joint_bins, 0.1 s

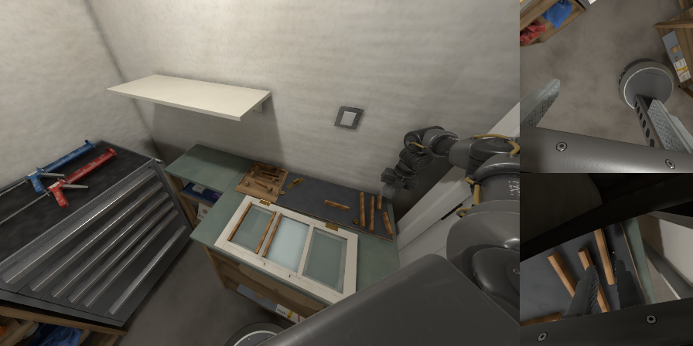R joints 86 73 -112 54 -68 14 125, 394 -740 81, 0 0 -100, -77 -63 0, 22. L joints -9 125 11 117 -73 30 128, 373 510 358, 0 0 -100, 0 -100 0, 110. Torso joints 857. Base. Head -21 43. Camera 128 -30 678, 68 -26 -68, -36 -93 0

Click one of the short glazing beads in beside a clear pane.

119 124 128 122 135 132 129 50 128 128 128 128 128 128 128 255 128 128 128 128 128 128
